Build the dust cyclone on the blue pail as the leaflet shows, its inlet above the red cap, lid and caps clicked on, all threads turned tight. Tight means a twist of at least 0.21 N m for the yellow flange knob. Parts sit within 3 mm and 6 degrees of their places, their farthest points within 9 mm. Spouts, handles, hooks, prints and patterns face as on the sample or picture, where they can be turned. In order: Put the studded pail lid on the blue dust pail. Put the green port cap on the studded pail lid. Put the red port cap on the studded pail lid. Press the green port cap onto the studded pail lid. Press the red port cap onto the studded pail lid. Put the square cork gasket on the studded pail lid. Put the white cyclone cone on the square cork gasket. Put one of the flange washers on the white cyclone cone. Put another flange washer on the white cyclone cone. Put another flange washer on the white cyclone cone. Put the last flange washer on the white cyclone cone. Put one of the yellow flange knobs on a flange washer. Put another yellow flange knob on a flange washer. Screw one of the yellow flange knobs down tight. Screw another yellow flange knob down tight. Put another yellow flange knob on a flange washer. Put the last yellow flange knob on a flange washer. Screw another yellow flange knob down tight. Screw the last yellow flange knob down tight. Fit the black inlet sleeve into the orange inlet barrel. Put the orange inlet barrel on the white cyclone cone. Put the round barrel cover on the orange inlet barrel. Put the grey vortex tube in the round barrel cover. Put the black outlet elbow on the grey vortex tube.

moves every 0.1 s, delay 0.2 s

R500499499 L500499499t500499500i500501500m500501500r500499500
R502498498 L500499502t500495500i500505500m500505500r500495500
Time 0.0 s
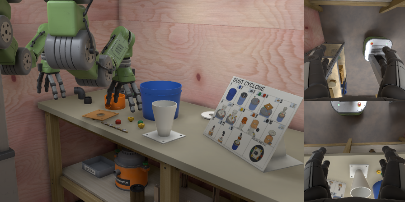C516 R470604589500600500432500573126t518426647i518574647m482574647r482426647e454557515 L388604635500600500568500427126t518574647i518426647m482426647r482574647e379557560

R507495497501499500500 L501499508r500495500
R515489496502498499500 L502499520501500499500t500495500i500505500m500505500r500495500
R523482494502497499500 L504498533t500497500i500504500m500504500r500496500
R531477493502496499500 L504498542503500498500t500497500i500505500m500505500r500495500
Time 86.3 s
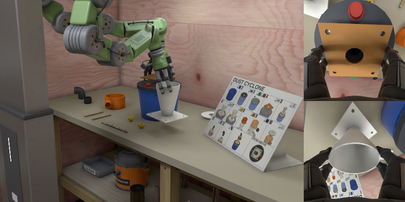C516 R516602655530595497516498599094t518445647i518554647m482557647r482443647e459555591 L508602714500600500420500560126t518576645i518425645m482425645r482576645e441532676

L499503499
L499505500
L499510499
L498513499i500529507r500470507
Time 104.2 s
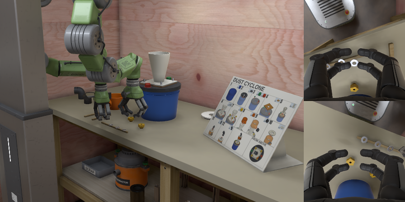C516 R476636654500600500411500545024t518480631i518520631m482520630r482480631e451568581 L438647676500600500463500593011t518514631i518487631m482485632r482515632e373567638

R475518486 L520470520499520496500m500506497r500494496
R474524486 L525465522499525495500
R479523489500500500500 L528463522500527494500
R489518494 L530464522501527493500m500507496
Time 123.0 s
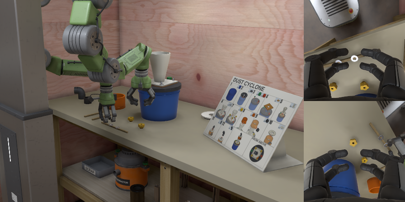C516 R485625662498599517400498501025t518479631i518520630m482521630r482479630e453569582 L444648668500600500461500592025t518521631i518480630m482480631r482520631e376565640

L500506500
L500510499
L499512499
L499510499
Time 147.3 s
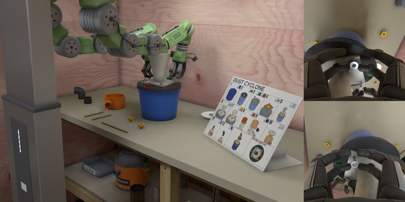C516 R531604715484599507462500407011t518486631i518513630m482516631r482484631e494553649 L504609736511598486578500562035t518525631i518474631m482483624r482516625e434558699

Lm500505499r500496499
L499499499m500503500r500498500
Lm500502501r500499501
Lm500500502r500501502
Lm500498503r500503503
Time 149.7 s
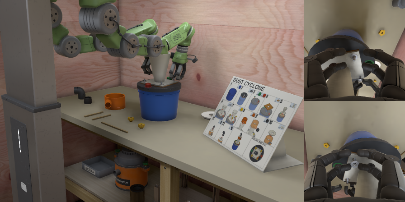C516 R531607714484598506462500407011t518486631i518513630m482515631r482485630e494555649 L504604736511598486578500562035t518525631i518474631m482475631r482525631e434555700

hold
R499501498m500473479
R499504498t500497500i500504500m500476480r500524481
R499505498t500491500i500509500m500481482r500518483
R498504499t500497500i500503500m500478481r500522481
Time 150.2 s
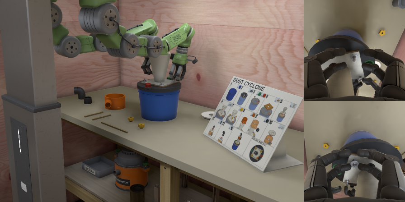C516 R531607714484598507462500407011t518486631i518513630m482515631r482485630e494555649 L504604736511598486578500562035t518525631i518474631m482475631r482525631e434555700

Rt500495500i500506500m500483484r500517484
Rt500494500i500507500m500487487r500513487
Rm500489488r500512488
R499499498i500504500m500490491r500510491
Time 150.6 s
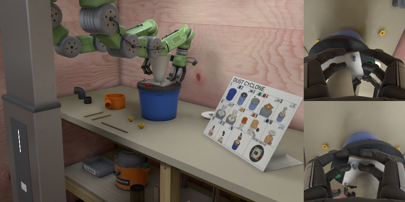C516 R531609714484599506462500407022t518481631i518519630m482516628r482484628e494556649 L504604736511598486578500562035t518525631i518474631m482475631r482525631e434555700

Rm500491493r500509493
Rm500493496r500508495
Rm500494498r500506497
Rm500496499r500505498
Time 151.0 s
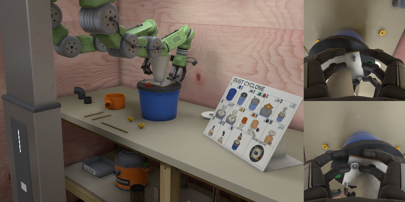C516 R531609714484599507462500407035t518474631i518525631m482516624r482483625e494556649 L503604736511598486578500562035t518525631i518474631m482475631r482525631e434555700

Rm500498500r500503499
Rm500499501r500501501
Rm500501502r500499502
Rm500503503r500497503
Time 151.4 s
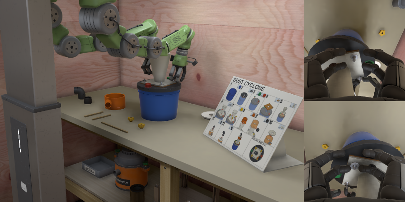C516 R531609714484599507462500407035t518474631i518525631m482516625r482484625e494556649 L504604736511598486578500562035t518525631i518474631m482475631r482525631e434555700

Rm500506504r500494504
Rm500507503r500492503
Rm500506502r500493503
Rm500504501
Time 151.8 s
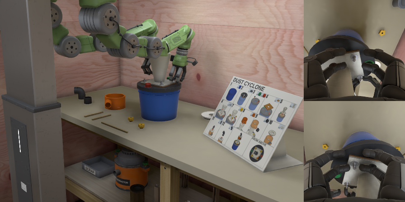C516 R531609714484599507462500407035t518474631i518525631m482520629r482480629e494556649 L504604736511598486578500562035t518525631i518474631m482475631r482525631e434555700

hold
hold
hold
R499494498 L498497502
R499489498 L497495506
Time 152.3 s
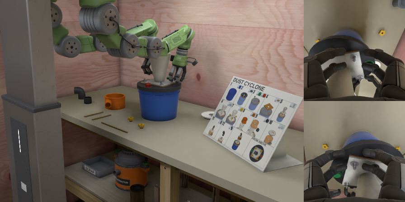C516 R531609714484599507462500407035t518474631i518525631m482525630r482475631e494556649 L504604736511598486578500562035t518525631i518474631m482475631r482525631e434555700

R499488499 L497494508
R498489499 L497494507
R498492499 L498496503
hold
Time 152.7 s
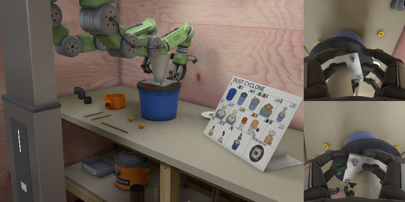C516 R531606714484599507462500407035t518474631i518525631m482525630r482475631e494554649 L503603738511598486578500562035t518525631i518474631m482475631r482525631e434554701

R499498498 L499498499
hold
L499499499
Lt500505506i500495506m500494506r500506506
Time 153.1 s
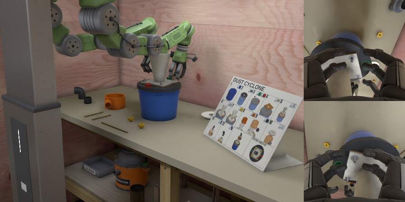C516 R531604714484599507462500407035t518474631i518525631m482525630r482475631e494553649 L503602739511598486578500562035t518525631i518474631m482475631r482525631e434553702

Lt500516512i500480514m500479514r500521514
Lt500532516i500463516m500463516r500537516
Lt500539510i500459509m500460509r500541509
Lt500529504
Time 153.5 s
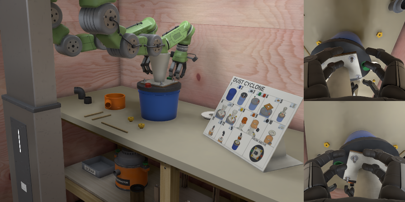C516 R531604714484599507462500407035t518474631i518525631m482525630r482475631e494553649 L503602739511598486578500562071t518542643i518455644m482455644r482545644e434553702

Lt500517499i500486499m500486499
Lt500507499
Li500499500r500501500
hold
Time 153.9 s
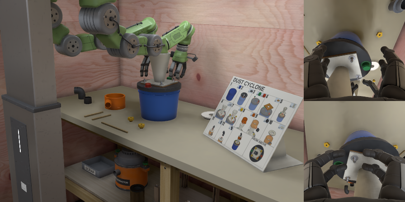C516 R531604714484599507462500407035t518474631i518525631m482525630r482475631e494553649 L503602739511598486578500562126t518573647i518426646m482426646r482574646e434553702

R502497499
R506495499
R508494498
R507494498
hold
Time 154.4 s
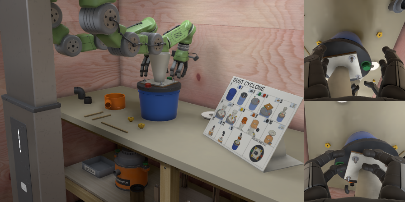C516 R533603714484599507462500407035t518474631i518525631m482525630r482475631e496551650 L503602739511598486578500562126t518574647i518426647m482426646r482574646e434553702

hold
hold
hold
hold
Rt500495506i500506506m500506506r500494506
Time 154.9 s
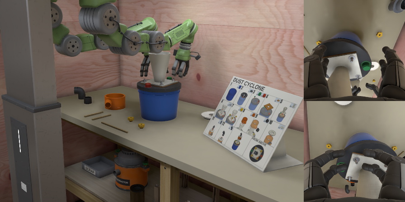C516 R535602714484599507462500407035t518474631i518525631m482525630r482475631e496550650 L503602739511598486578500562126t518574647i518426647m482426646r482574646e434553702

Rt500480514i500521514m500521514r500479514
Rt500464516i500538516m500538516r500463516
Rt500464510i500541510m500541510r500459510
Rt500472502
Ri500513499m500513499r500487499
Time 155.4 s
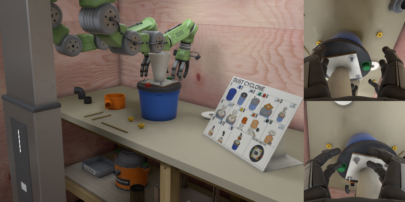C516 R535602714484599507462500407091t518447647i518553647m482553647r482447647e496550650 L503602739511598486578500562126t518574647i518426647m482426646r482574646e434553702

Rt500493499m500504499
hold
R499499498 L498498499
R500498494500502501500 L498493500500499500500
R501498488500504501500t500503500i500498500m500497500r500502500 L496489503500497501500t500497500i500503500m500503500r500497500
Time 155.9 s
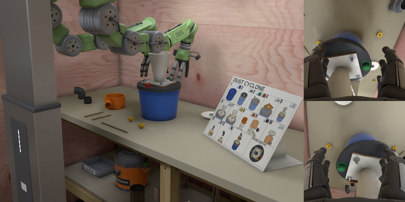C516 R535602714484599507462500407126t518426647i518574647m482574647r482427647e496550650 L503602739511598486578500562126t518574647i518426647m482426646r482574646e434553702

R503500478500507502500t500509500i500492500m500491500r500508500 L488487511500491501500t500492500i500509500m500509500r500491500
R505501470501510502500t500512500i500489500m500488500r500511500 L480489520501484502500t500489500i500512500m500512500r500488500
R504502467501512502500t500510499i500489499m500489499r500510499 L472497529501477502500t500490500i500511500m500511500r500488500
R502503466500513503500t500508499i500490499m500489499r500510499 L467505535501472502500t500492500i500511500m500511500r500489500
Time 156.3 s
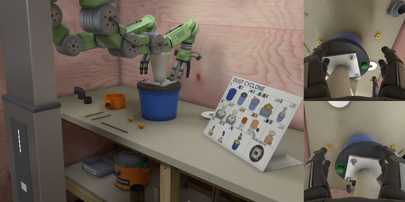C516 R536602710483598508456499410125t518429647i518571647m482570647r482430647e496552646 L501598742511599487574501567124t518570647i518430647m482430647r482570647e433550703

R501505466499513503500t500506500i500489500m500488500r500510500 L465511538501470502500t500494500i500511500m500511500r500488500
R499507468499513502500t500505500i500488500m500487500r500511500 L466513538501471502500t500495500i500511500m500511500r500488500
R495510469499513502500t500506500i500487500m500487500r500512500 L466515537501471501500t500494500i500511500m500511500r500488500
R492512469499513502500t500507500i500488500m500487500r500511500 L467516537501471501500t500493500i500511500m500511500r500488500
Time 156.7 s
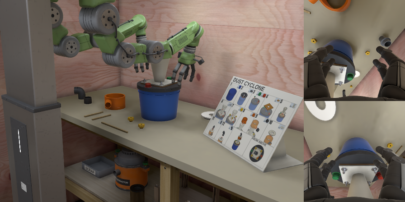C516 R537604694482598513438498422096t518442647i518555647m482553646r482445647e493561632 L486600759512599494537502593095t518557647i518446647m482446647r482553647e424552709

R488515472498512501500t500508500i500488500m500487500r500511500 L467517536501471500500t500492500i500512500m500512500r500488500
R485517475498511500500t500508500i500488500m500488500r500512500 L467517536501471499500t500492500i500512500m500512500r500488500
R482518479498510500500t500509500i500488500m500488500r500512500 L466517537501472499500t500491500i500512500m500512500r500488500
R479520482498510500500t500509500i500490500m500495500r500512500 L466517537501472499500t500491500i500511500m500511500r500495500e488507515
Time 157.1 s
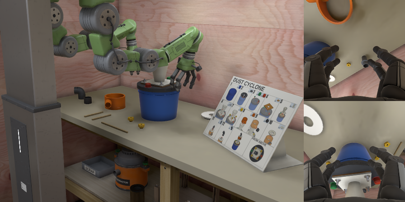C516 R533610681483597515424497435073t518451647i518540647m482538646r482458647e486569622 L472608776513599499494501600073t518549647i518459647m482459647r482539647e418555715

R478521485498509500500t500510500i500495500m500495500r500505500e489511492 L468518537501471499500t500491500i500505500m500505500r500495500e488507516
R478521486498508500500t500512500i500496500r500505500e492504494 L469518535501472498500t500489500i500504500m500504500r500496500e488504517
R477520487499508499500t500505500i500499500m500499500r500502500 L472514531501475498500i500501500m500501500r500499500
R477521488499507498500t500506499i500487497m500488498r500514497 L476512525501480498500t500493498i500512497m500513497r500488497
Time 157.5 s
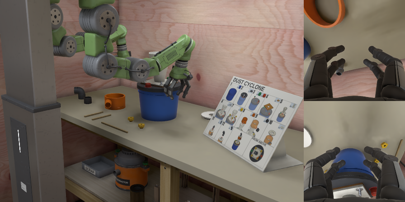C516 R525619674485598514416495447051t518463647i518530647m482530646r482469647e476575615 L458616793513599505452502588052t518538647i518470647m482470647r482531647e412557722

R483516491499505499500t500502500i500499500m500499500r500501500 L484507517502486499500t500497500i500501500m500502500r500499500
R489509494499504500500t500505499i500495499m500495499r500505499 L492504509502492499500t500495499i500505499m500505499r500495499
R495505496t500503500i500505501m500505501r500495501 L497502503501496500500t500498500i500495501m500495501r500504501
Lt500499500
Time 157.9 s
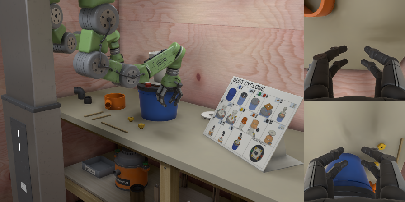C516 R517626671489598514411496455038t518469646i518523645m482523646r482477646e469580610 L449620803514599509432503573037t518530646i518477646m482477646r482524645e409557726

L500498499
hold
hold
R499499499
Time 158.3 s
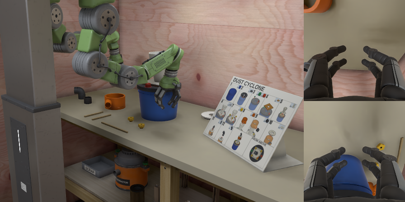C516 R516627670489598513410496456039t518472646i518527646m482527646r482473647e468581609 L448621804513599510429502571040t518528646i518472646m482472646r482527646e409557726

L500499498
R500500500 L501499498
hold
hold
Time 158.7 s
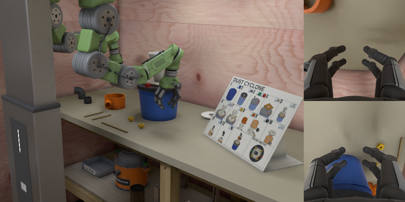C516 R516627670489598513410496456039t518472646i518527646m482528646r482473647e468581609 L448621804513599510429502571040t518528647i518472647m482472647r482528646e409557726

hold
B500501497
B499504487
B498508473
B497512459
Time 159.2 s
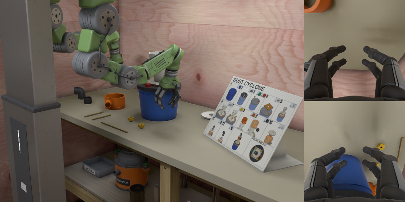C516 R516627670489598513410495457039t518472646i518527646m482528646r482473647e468581608 L450621804513599510430502571040t518528647i518472647m482472647r482528646e410557726

B497515447
B496518437
B496520431
B496521427
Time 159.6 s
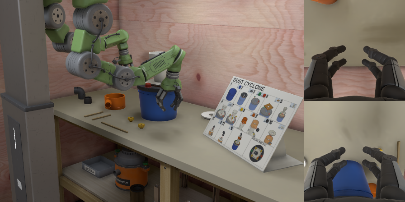C516 R518627657491598515405495469039t518472646i518527646m482528646r482473647e461581602 L470621798515599508440502580040t518528647i518472647m482472647r482528646e422557727

B496521427
B496520430
B496519435
B496516443
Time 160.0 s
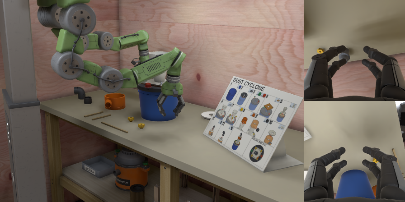C516 R518627638494598516401496488039t518472646i518527646m482528646r482473647e453581596 L498621786516599505457502590040t518528647i518472647m482472647r482528646e435557726

B497513453
B498510466
B499506480
hold
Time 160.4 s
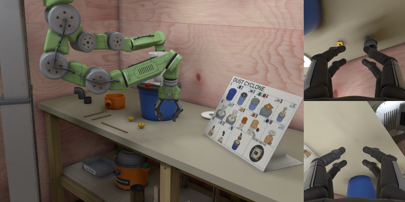C516 R514627620497598517400496507039t518472646i518528646m482528646r482473647e442581591 L523621770517599502474502597040t518528647i518472647m482472647r482528646e451557722

hold
L499498498
hold
hold
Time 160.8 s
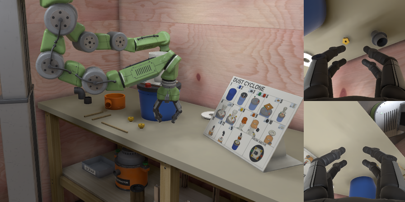C516 R514627618497598517401495509039t518472646i518528646m482528646r482473647e442581591 L526621768517599502476502597040t518528647i518472647m482472647r482528646e451557722

Re502509500
hold
hold
Re503506501 Le501498501
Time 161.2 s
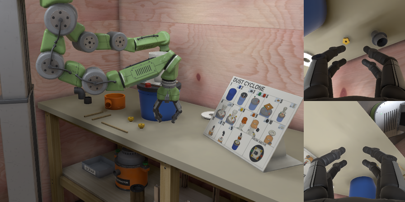C516 R514627618497598517401496509039t518472646i518528646m482528646r482473647e442582591 L525621767517599502476502597040t518528647i518472647m482472647r482528646e451557722

hold
R498499501e501497501 L499498498
R495499505500499500500e498494501 L499495497e501499499
R490500512500498499500 L499497495500499500500
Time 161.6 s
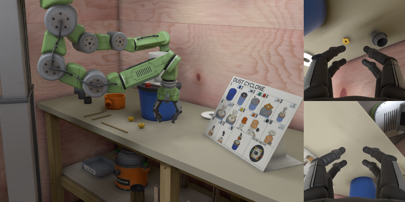C516 R514627618497598517401496509039t518472646i518528646m482528646r482473647e442583591 L526621767517599502476502597040t518528647i518472647m482472647r482528646e451556722

R483501522500496499500 L500506490501497500500
R478500531501495499500 L502515486501496500500
R474501537501494499500 L502527482501495500500
R472501541500493499500 L503533482502494500500
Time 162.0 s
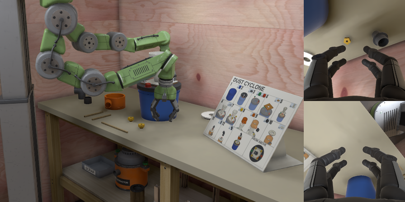C516 R510627624498599517400497506039t518472646i518528646m482528646r482473647e439582592 L526621765517599503474502597040t518528647i518472647m482472647r482528646e451558720

R471503542500493499500 L502534484502495500500
R472505541501493499500 L501528488501497500500
R472508540501493500500 L500519494
R474513537501494500500 L500510497
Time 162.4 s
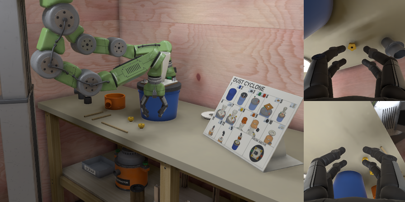C516 R497629644498599517400499495039t518472646i518528646m482528646r482473647e433584596 L527637758516599506467499594040t518528647i518472647m482472647r482528646e451565715

R479521529501495499500 L499504498
R486524519501497499500
R493520508501498500500
R498513502
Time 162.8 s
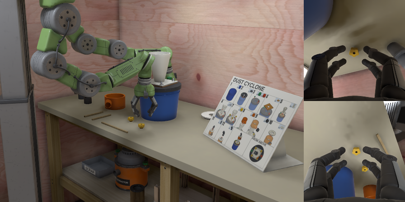C516 R488635658497599517401500487039t518472646i518528646m482528646r482472647e431586599 L528641757516599506466499594040t518528647i518472647m482472647r482528646e452566715

hold
hold
hold
hold
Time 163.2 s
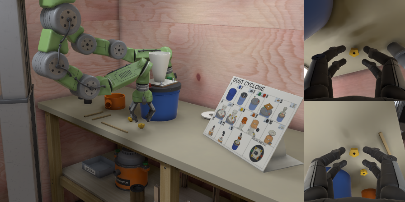C516 R486641661497598517401500485039t518472646i518528646m482528647r482472647e431588599 L528641757516599506466499594040t518528647i518472647m482472647r482528646e451566715

hold
R499500498
R499500497
hold
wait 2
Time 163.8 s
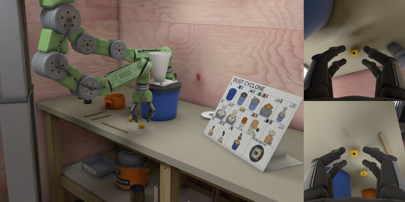C516 R486641660497598517401500485039t518472646i518528646m482528647r482472647e430588599 L527641757516599506466499594040t518528647i518472647m482472647r482528646e451566715

R500504499 L500504499500499500500
R500510499 L500510499
R500517499500501500500 L499516499
R500521499t500502500i500498500m500498500r500502500 L499519500t500498500i500502500m500502500r500498500
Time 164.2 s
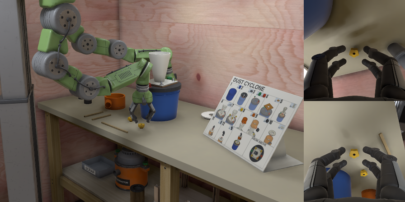C516 R486642660497598517401500485039t518472646i518528646m482528647r482472647e430589599 L528643757516599506465500594040t518528647i518472647m482472647r482528646e452566715

R499518499t500503499i500495499m500495499r500505499 L499517499t500496499i500505499m500505499r500495499
R499511499t500501500i500499500m500498500r500502500 L499511499t500498500i500502500m500502500r500498500
R499505499501500499500t500504500i500496500m500496500r500505500 L499505499t500496500i500505500m500504500r500496500
R499502499t500503501i500497501m500496501 L499501498t500496501m500504501r500496501
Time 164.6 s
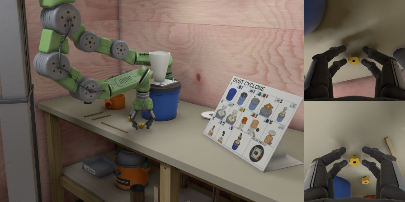C516 R487650660497598517401499486035t518474646i518525646m482525646r482475646e430591598 L528650757516599506465500594035t518526646i518474646m482475646r482525646e454566716

Rt500504500r500504500 Lt500496500
R500501499t500504500i500496500m500496500r500504500 L499501499t500496500i500504500m500504500r500496500
Rt500502500i500498500m500498499r500501500 Lt500495498i500507498m500508497r500493497
Rt500509497i500485495m500484494r500515495 Lt500489496i500516494m500517493r500483493
